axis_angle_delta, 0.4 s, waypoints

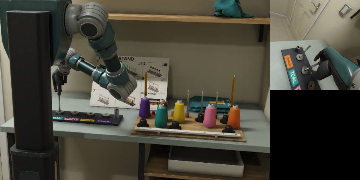R 467 118 136, 5 5 -100, 80 59 7, 21, tips 15 22 124, 15 72 125, 6 44 74, -10 40 66, -21 39 59. Base. Camera -1160 -483 602, 96 13 -26, 14 -99 2

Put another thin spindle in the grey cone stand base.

position: 0.1 -1.4 4.2; rotation: 0.75 0.65 -0.06 0.1; gripper: 2.2; thumb: 0.0 -0.1 0.0; index: 0.0 0.1 0.0; middle: 0.0 0.0 -0.1; ring: 0.0 0.0 0.1; little: 0.1 0.0 0.0
base: -0.1 0.0 0.0
